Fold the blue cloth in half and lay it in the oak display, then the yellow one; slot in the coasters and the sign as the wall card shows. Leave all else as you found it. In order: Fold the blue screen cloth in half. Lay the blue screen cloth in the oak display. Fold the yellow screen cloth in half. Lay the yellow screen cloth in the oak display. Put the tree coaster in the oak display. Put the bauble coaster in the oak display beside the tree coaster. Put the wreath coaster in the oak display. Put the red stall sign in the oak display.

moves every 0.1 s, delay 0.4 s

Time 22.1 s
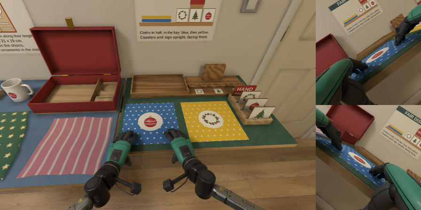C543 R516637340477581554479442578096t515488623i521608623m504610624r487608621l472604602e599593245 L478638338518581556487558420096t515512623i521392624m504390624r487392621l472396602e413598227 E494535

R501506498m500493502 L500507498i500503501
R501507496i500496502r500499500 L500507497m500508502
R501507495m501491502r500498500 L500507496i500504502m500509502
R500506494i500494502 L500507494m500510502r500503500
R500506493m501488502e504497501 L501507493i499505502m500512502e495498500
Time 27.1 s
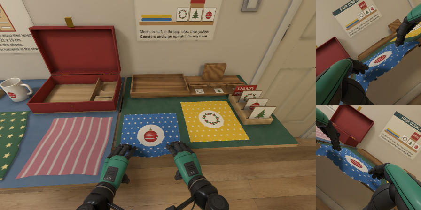C543 R517631321477582553479443579096t515488623i521605624m504603626r488607622l472604602e607588235 L479633319517582555487557419096t515512623i521397625m504398626r487393622l472396602e407594213 E494535

hold
R496500506506500498500t500505501i500495501m500495500r500495500l500496502 L502500507506500503500t500495502i500506501m500506500r500506500l500504502
R493499511512500496500t500511501i500489501m500489500r500489500l500492504 L505499513511499505500t500489502i500511501m500511500r500511500l500508504
R493500512512500498500t500514501i500488501m500488500r500489500l500492504 L505499513511499503500t500489501i500511500m500511500r500511500l500508504
R495501511509500501500t500513500i500489500m500488500r500489500 L503500511509500500500t500488500i500507499m500511500r500511500
R497501509507500502500t500512500i500489500m500488500r500489500l501494503 L501501509507500499500i500507499m500512500r500511500l501506503
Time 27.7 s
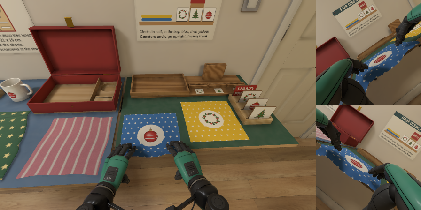C543 R517631321477582553479443579096t515488623i521605624m504606625r488607622l472604602e607588235 L479633319518582555487557419096t515512623i521395625m504394626r487393622l472396602e407594213 E494535

R497501508506500502500t500511500i500489500m500488500r500489500l501491503 L501502508506500499500i500511500m500512500r500511500l501509503
R498501507506500502500t500507500i500496500m500495500r500490500l500489502 L501502507506500499500t500498498i500510500m500510500r500510500l500511502
R498501507505500502500t500505500i500496500m500495500r500496500 L501501507506500499500t500492500i500505500m500505500r500505500
R499501507505500502500t500504500m500499500r500497500l500495500 L500501507505500499500t500495500m500501500r500503500l500505500
R499502507504500502500t501515498i500492499m500496499 L500502507504500499500t501481499i500509499m500505499
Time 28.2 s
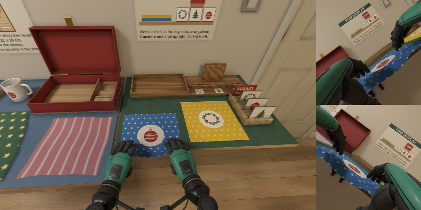C543 R515631328479572566478430568069t515505624i521589626m504590625r488591622l472595607e601593235 L481632326514572568485570430072t515496626i521409625m504410626r488409622l472405607e416599212 E494535

R500503507504500501500t500501500i500499500m500499500l500499500 L499502507504500499500t500498500i500501500m500501500l500501500
R500502506503500501500t500497500m500499500 L499502507504500499500t500494500i500504500m500502500
R501501506503500501500i500502500 L499502506503500499500t499505500i500496500m500498500
R501500505 L499500504i500498500
R501498502500500500500 L499498502
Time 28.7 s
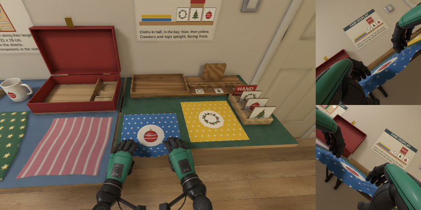C543 R514631332476564573480423561050t515516624i521580625m504582625r488582622l472583609e598595236 L481633330516565575487576437053t515488624i521420625m504419625r488418622l473417609e419600214 E494535

R500495500499500500500 L499495500499500500500t500501500
R500494500498500499500 L500494499498500501500
R500495500 L500495500
R500497500 L500496501499500500500
hold
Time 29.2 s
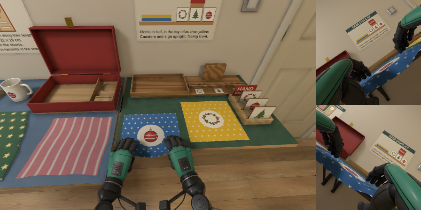C543 R514631335475561575481421558052t515514624i521580625m504581625r488581622l472583609e597595237 L480633333516561578488579440052t515487624i521420625m504420625r488419622l472417609e418601217 E494535

hold
hold
R500496500497500499500t500505500i500495500m500495500r500495500l500494500 L500496500498500501500t500495500i500505500m500505500r500505500l500506500
R500492500495500499500 L500492499496500501500e507502491
R501491499495500499500t500505500i500495500m500495500r500495500l500495500 L500491499495500501500t500495500i500505500m500505500r500505500l500505500e506501492
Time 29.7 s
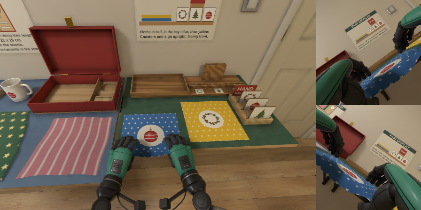C543 R514629335476563574480422560052t515513624i521580625m504581625r488581622l472583609e597595237 L480631333516563576487578438052t515487624i521420625m504419625r488419622l472417609e419601216 E494535

R501493498496500499500t500504500i500495500m500495500r500494500l500495500 L499493499496500501500t500496500i500505500m500505500r500505500l500505500e501500497
R500494499497500499500t500504500i500496500m500495500r500494500l500495500 L500495499497500500500t500496500i500505500m500505500r500506500l500505500
R500495499497500499500i500496500m500495500r500494500l500495500 L500496498497500500500t500496500i500505500m500505500r500506500l500505500
R501496499498500499500t500503500i500496500m500495500r500494500l500495500 L500496498497500501500t500496500i500505500m500505500r500506500l500505500
R501497499499500499500t499504500i500496500m500495500r500494500l500495500 L500497498t500496500i500505500m500505500r500506500l500505500
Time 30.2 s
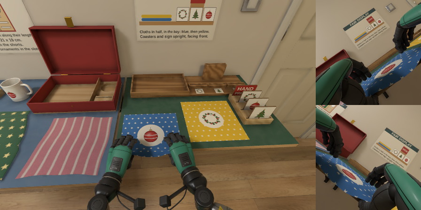C543 R514627334477567571480426564043t515518624i521575625m504576625r488577622l472577609e599594237 L480629332515567573486575435043t515482624i521425625m504424625r488423622l472423609e420601213 E494535

R501498499i500496500m500495500r500494500l500495500 L500498499499500500500t500496500i500505500m500505500r500506500l500505500
Rt500504500i500496500m500495500r500494500l501495500 L499498499t500496500i500505500m500505500r500506500l500505500
R500499498t500504500i500496500m500495500r500494500l501495500 L499499499t500495500i500505500m500505500r500506500l500505500
R500499498t500504500i500496500m500495500r500494499l500495500 L499499498t500495500i500505500m500505500r500506500l500505500
R501499498t500504500i500496500m500495500r500494499l500495500 Lt500495500i500505500m500505500r500506500l500505500
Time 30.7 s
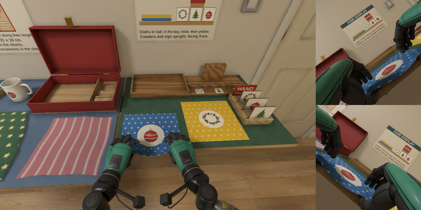C543 R515625333478570568478429567031t515523624i521569625m504568625r488567622l472569609e600593237 L480627331514570569486571431030t515477624i521432625m504432625r488432622l472431609e418600214 E494535

R501500498t500505500i500496500m500495500r500494500l500495500 L499500498t500495500i500505500m500505500r500506500l500505500
R501500498t500505500i500496500m500495500l500495500 L499500498t500495500i500505500m500505500r500506500l501505500
Rt500505500i500495500m500495500r500495500l500495500 Lt499495500i500506500m500505500r500506499l501505500
R500500498t500505500i500495500m500495500r500494500l500495500 L500500498t499495500i500506500m500505500r500506499l500505500
R500500498t500505500i500495500m500495500l500495500 Lt500495500i500506500m500505500r500506500l500505500
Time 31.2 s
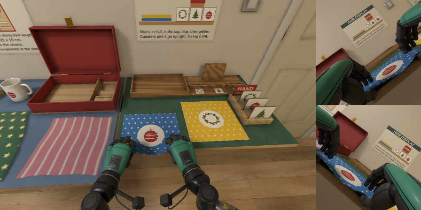C543 R515625333478570568478429567019t515528624i521563625m504561625r488558621l472562609e601593237 L480626331515571569486571431016t515470624i521440625m504439625r488441622l472438609e417600214 E494535

Rt500505500i500495500m500495500r500495500l500495500 L500500499t500495500i500506499m500505500l500505500
Rt500505500i500495500m500495500l500495500 Lt500495500i500506499m500505500l500505500
Rt500505500i500495500m500495500 Lt500494500m500505500
R500499500t500505500i500494499 L500499500t500492500
R500492501t500506499 L500492501t501492498m500501499
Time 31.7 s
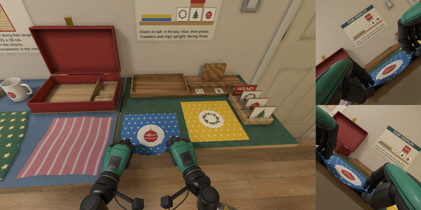C543 R515625332478570567478429567004t515536624i521556625m504553626r488550622l472554609e601592236 L480627330515571569486571431001t515463625i521448626m504447625r487451622l472446609e417600213 E494535

R500485503t500508499i500495498 L500485502t502487495i499507497m500503498
R500482504t500507497m500497498 L500482503t502482494i499509496m501505497
R500484504t500512496i499493498m500496498 L500484503
R500490502t501513495i499491497m500495497 L500490502
L500496501
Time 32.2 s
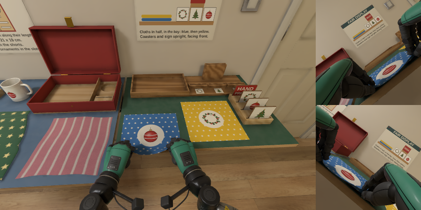C543 R515623332478570568478429567000t515538626i521551626m504548626r488547622l472549609e601592236 L480625330515571569486571431000t514462627i522450626m504451626r488453622l472451609e416599213 E494535

hold
hold
hold
hold
hold
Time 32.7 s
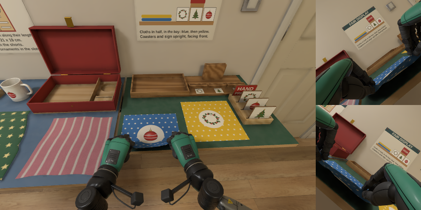C543 R515617333478571567478429567000t515539625i522550626m503548626r488547622l472549609e603591238 L480619331515571569486571431000t514462626i523451625m505452626r488453622l472451609e414598216 E494535

hold
hold
hold
R500499500
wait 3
R500488507498500500500 L499488507499500500500
R499475515496500499500 L499475514497500501500
R499464522495501498500e505490531 L499464521495500501500
R499458525495501498500e504487537 L498459525494500501500
R499455527494500498500 L498455526493501501500
R499455528493500498500 L498455526493501502500
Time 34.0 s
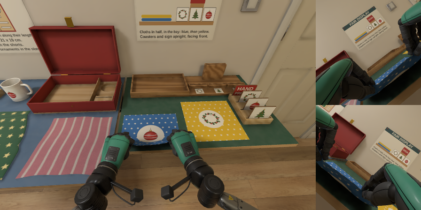C543 R515614335478572566478430568000t515539625i522550626m503547626r488547622l472549609e603591240 L479616333514571569486570430000t514462626i523451625m505452626r488453622l472451609e413598218 E494535

R499455529493500498500 L498456527493500502500
R498456530493500498500 L498457529492500501500e500481549
R498458532492500498500 L498458531492500501500e503478549
R498459533492500498500 L497459533492500502500
R497459533492500498500 L497460533491500502500
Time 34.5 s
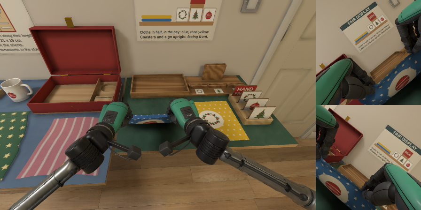C543 R515593349481579558476439575000t515539625i522550626m503547626r488547622l472549609e604585258 L478595346512579560484561423000t514462626i523451625m505452626r488453622l472451609e406592240 E494535

R497461532491500498500 L497461532491500501500
R498467527493500498500 L497467527493500501500
R498475520495500498500 L498475521495500501500
R499486510e494488512 L499486511
hold
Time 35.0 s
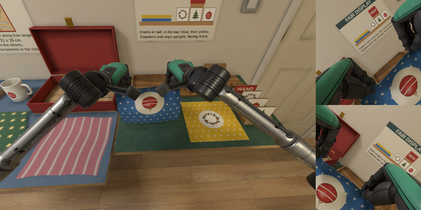C543 R513572365485587546473452583000t515540625i522550626m503547626r488547622l472549609e596576280 L477573363510588547482548414000t514462626i523451625m505452626r488453622l472451609e409581265 E494535

hold
hold
L499500500
hold
hold
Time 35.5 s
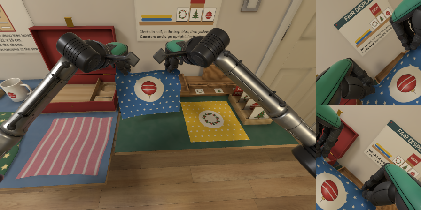C543 R513563372487591540472458586000t515540625i522550626m503547626r488547622l472549609e590568290 L477565370509591541482542411000t514462626i523451625m505452626r488453622l472451609e414573276 E494535

B504499500
B510497499
B516495498
R501502504 B521494498
B526492498
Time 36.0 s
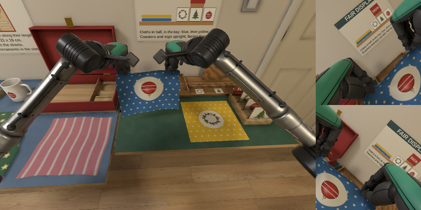C543 R513563372487591540472458586000t515540625i522550626m503547626r488547622l472549609e590568290 L476565370509591542482542411000t514462626i523451625m505452626r488453622l472451609e414573276 E494535

L500500501 B531491497
B534490497
B536489496
B538488496
B539488496
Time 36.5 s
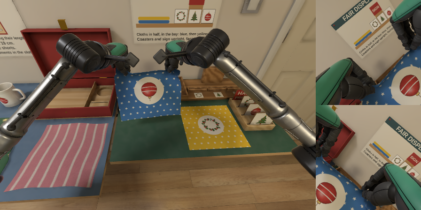C543 R513563372487591541472457586000t515540625i522550626m503547626r488547622l472549609e590568288 L476565370509591542482543411000t514462626i523451625m505452626r488453622l472451609e414573275 E494535

B539488497
B537488497
B534489497
B531491497
B527492497
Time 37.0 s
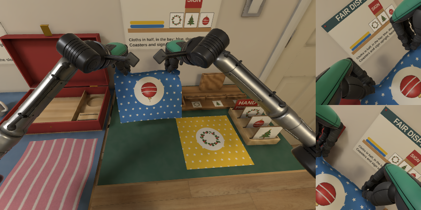C543 R513563372487591540472458586000t515540625i522550626m503547626r488547622l472549609e589568288 L476565370509591541482542411000t514462626i523451625m505452626r488453622l472451609e414573274 E494535

B522493498
B516495498
B511497499
R500498498500500500500
hold
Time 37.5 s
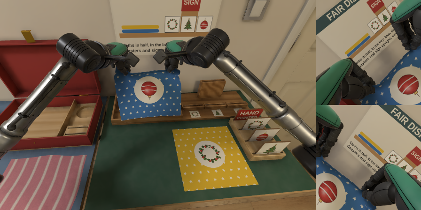C543 R513563372487591540472458586000t515540625i522550626m503547626r488547622l472549609e590568288 L476565370509591541482542411000t514462626i523451625m505452626r488453622l472451609e414573275 E494535

hold
hold
hold
hold
hold
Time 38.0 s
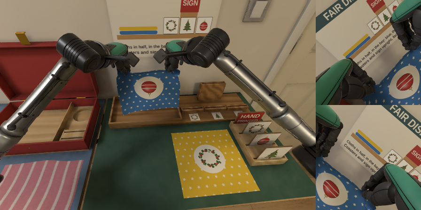C543 R513563372487591540472458586000t515540625i522550626m503547626r488547622l472549609e590568290 L476565370509591541482542411000t514462626i523451625m505452626r488453622l472451609e414573276 E494535

hold
hold
hold
hold
hold
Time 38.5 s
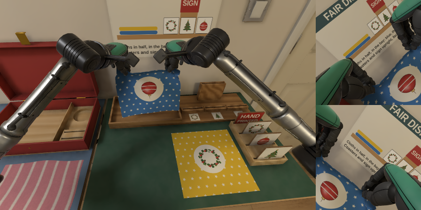C543 R513563372487591540472458586000t515540625i522550626m503547626r488547622l472549609e590568290 L476565370509591541482542411000t514462626i523451625m505452626r488453622l472451609e414573276 E494535

hold
hold
hold
R495511501500499500500 L495511499500499500500
R490522502500498500500 L490522500500498500500
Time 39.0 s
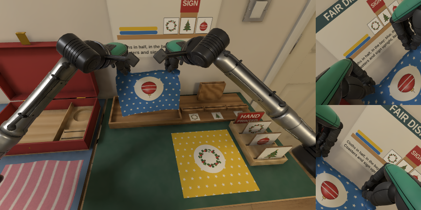C543 R513563372487591540472458586000t515540625i522550626m503547626r488547622l472549609e590568290 L476565370509591542482542411000t514462626i523451625m505452626r488453622l472451609e414573276 E494535

R488528507500497500500 L487527504500498500500
R489525512 L489525510500498500500
R493522520500499500500 L492522519
R496518527 L495518527
R498516530 L497516530
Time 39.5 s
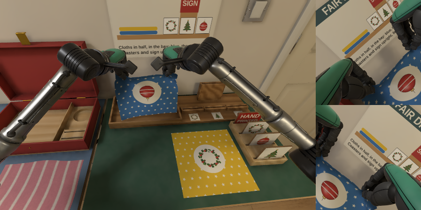C543 R510569373486591540470458586000t515540625i522550626m503547626r488547622l472549609e589570289 L474571370508591542483542411000t514462626i523451625m505452626r488453622l472451609e413575274 E494535

R498518529 L498517529
R498520528 L498519527
R498521527 L497520527
R498521526 L497522526
R499521526 L498522526
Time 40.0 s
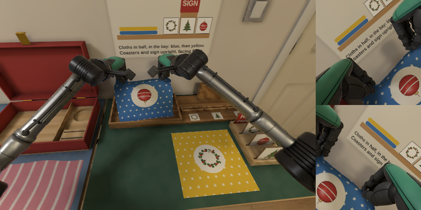C543 R507580385486591539469458585000t515540625i522550626m503547626r488547622l472549609e583572291 L471582382507591541484542411000t514462626i523451625m505452626r488453622l472451609e415576274 E494535

R499521525 L498522525
R499522522 L498522523
R499523512 L499522512
R500522500 L500522500
R502520488e508510492 L501520488
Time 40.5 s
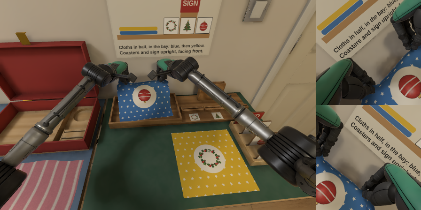C543 R506591400486591539469458585000t515540625i522550626m503547625r488547622l472549609e574572294 L470593396508591541484542411000t514462626i523451625m505452626r488453622l472451609e423575279 E494535

R503516480 L501516480
R503512474 L502512473e486515481
R503510470 L503510470
R503510471 L503511471
R503513473 L502513473
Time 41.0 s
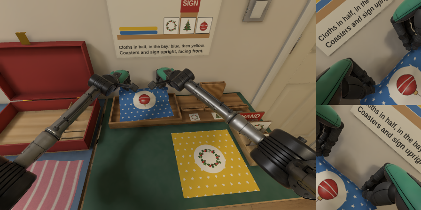C543 R506603401486591540469458585000t515540625i522550626m503547625r488547622l472549609e571574294 L469605398507591542484542411000t514462626i523451625m505452626r488453622l472451609e427577280 E494535

R502516478 L502515477
R502518481 L502518481
R502518486 L501519486
R501518489 L501518489
R501518492 L501516492
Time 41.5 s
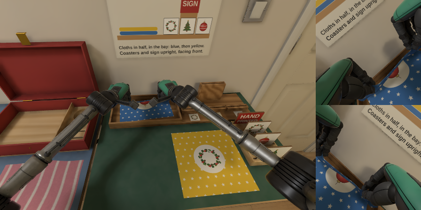C543 R507609386485590540469457585000t515540625i522550626m503547625r488547622l472549609e579582285 L470611383507590542485543411000t514462626i523451625m505452626r488453622l472451609e420585269 E494535

R500515494 L500515494
R500509496 L500510497
R500503498 L500503499
hold
hold
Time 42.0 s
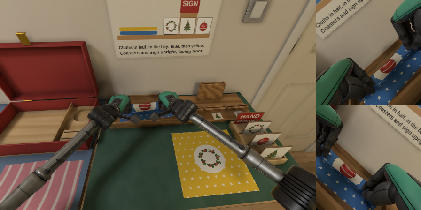C543 R508619380485591540469458585000t515540625i522550626m503547625r488547622l472549609e581587279 L471621377507591542484543411000t514462626i523451625m505452626r488453622l472451609e420590262 E494535

Li498508497m500504498
R500499500t500507497i499498499m501502499r499505500l499504501 L499499499t501489497i498502499m499499499r500495500l499496501
R500498500t500497499i499510501m500511500r499514501l499511501 L499498499t501501499i499492501m499490500r499486501l499490501
R500497499t500489500i499513500m501511499r500516500l500518501 L500498499t501509499i499487501m500484501r500484500l500485500
R501497498t500489500i500516501m500514500r501511500l501512500 L500497499t501511498i499484500m500487500r500490499l500488500
R501495497i500512499m500510500r501508499l501506499 L501494498m500491500r501492499l501493499
R500490494i500505499l501504499 L501490494t500504499r500496500l501495499
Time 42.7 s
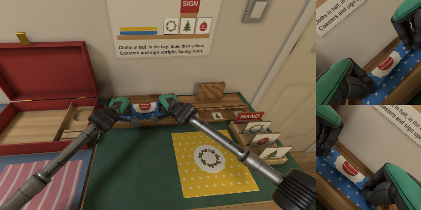C543 R507620379485591540469458585000t515539625i522550626m504549625r487549622l472551610e581587278 L471622376507591542484542411000t514462626i522450625m504451625r488451622l472449610e420591261 E494535

R500484491 L501485490i500498500
R501481488 L501481487l500497500
R502479485 L502479485e488497496
R502476476e517496495 L503476476
R503473466 L504473466
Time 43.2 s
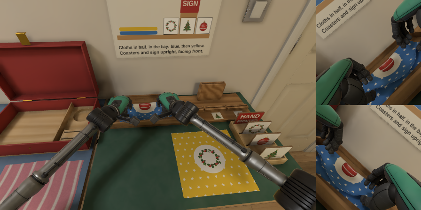C543 R508617377485591540469458585023t515528625i521566626m504565625r488565621l472566609e582587277 L471619374507591542484542411023t515472624i520434626m504435626r488435622l472434609e419591260 E494535

R503471459 L504471458
R503472456 L504472456
R503476461 L504476461
R502481470 L503482470
R501489484 L502490483
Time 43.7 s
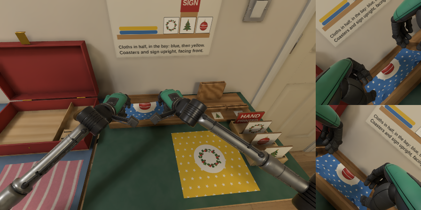C543 R509604365485590540469457585023t515528625i521565626m504565625r488566621l473568609e590586274 L472606361507590542485543411023t515472624i521434626m504435626r487434622l472432609e412590255 E494535

hold
R500500500
hold
hold
B498497500
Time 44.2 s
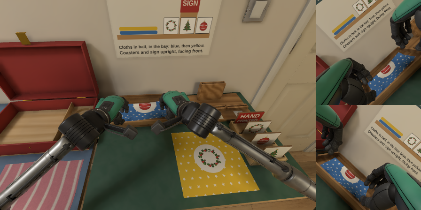C543 R510595350485590540469457585023t515528625i521565626m504565625r488566621l473568609e597585269 L474597346507590542485543411023t515472624i521434626m504435626r487434622l472432609e407590248 E494535

B493492500
B488485500
B484479500
B479474500
B475469500
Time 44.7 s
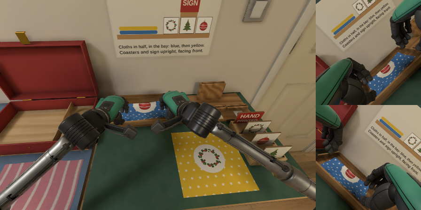C543 R510595349486591540469458585023t515528625i521565626m504565625r488566621l473568609e597585268 L474597346508591542485542411023t515472624i521434626m504435626r487434622l472432609e407590248 E494535

B472465500
B470462500
B468460499
B467458500
B466457500
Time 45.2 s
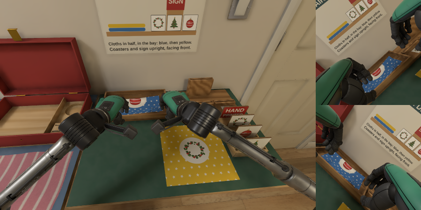C543 R510595350486591540469458585023t515528625i521565626m504565625r488566621l473568609e595585270 L474597346508591542485542411023t515472624i521434626m504435626r487434622l472432609e405590249 E494535

B466458500
B467460499
B469462500
B472465500
B476469500
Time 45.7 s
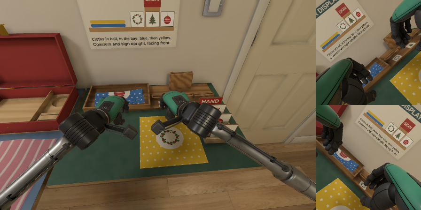C543 R510595350485591540469458585023t515528625i521565626m504565625r488566621l473568609e594585270 L474597346507591542484542411023t515472624i521434626m504435626r487434622l472432609e405590250 E494535

B479474500
B483479500
B488485500
B493491500
hold
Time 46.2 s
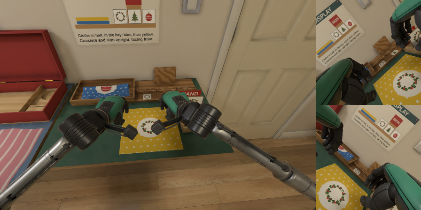C543 R510595350485591540469458585023t515528625i521565626m504565625r488566621l473568609e595585270 L474597346507591542484542411023t515472624i521434626m504435626r487434622l472432609e405590249 E494535

hold
hold
hold
hold
hold
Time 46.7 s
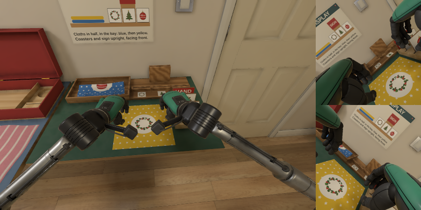C543 R510595350485591540469458585023t515528625i521565626m504565625r488566621l473568609e596585269 L474597346507591542484542411023t515472624i521434626m504435626r487434622l472432609e407590248 E494535

hold
hold
R500508491502500502500t500496500i500504500m500504501r500504500l500504500 L499508491502500499500t500504501i500496500m500495500r500495500l500496500
R502516480504500504500t500491500i500509500m500510501r500509500l500509500 L499516480505500497500t500510501i500490500m500490500r500490500l500490500
R503525469506500505500t500486500i500514500m500515500r500513500l500512500 L498524469507499496500t500515501i500485500m500485500r500488500l500486500
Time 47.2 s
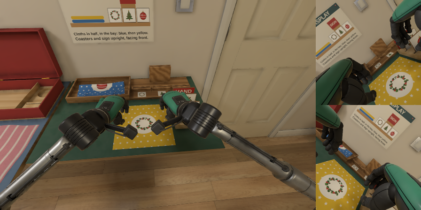C543 R510595350485591540469458585023t515528625i521565626m504565625r488566621l473568609e596585269 L474597346507591542484542411023t515472624i521434626m504435626r487434622l472432609e407590248 E494535

R502530465508500506500t500483500i500517500m500517500r500514501l500517500 L497529464509499495500t500518500i500483500m500483500r500486500l500483500
R501535467507500506500t500482500i500518500m500517500r500517501l500517498 L497535468508500495500t500519499i500483499m500482499r500484500l501486499
R501537475506500505500t500481500i500518500m500517500r500518500l500516496 L498537475506500496500t500519499i500483499m500482499r500482500l501487497
R500538486t501481499i500515500m500518499r500519499l500513494e499507473 L499537486504500498500t500518499i500484500m500482500r500483499l500487495
R500537494501500501500t501484498i500514498m500516499r500517499 L499536495t500515498i500488500m500485500r500485500l499487494
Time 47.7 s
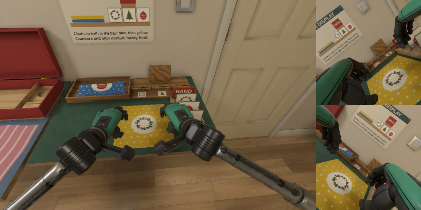C543 R511602341480587546472450582044t515518625i521576626m504577626r488577621l472579610e600587259 L473604337511587549487550414045t515483625i521422626m504423626r487424622l472420609e405592237 E494535

R500531500l500508496 L500531501i500493499e510506492
R500525501t500496499i500505499 L500525502t500504499i500496499r500493500e508505496
R500514501l499505497 L500514501
Ri500501500
hold
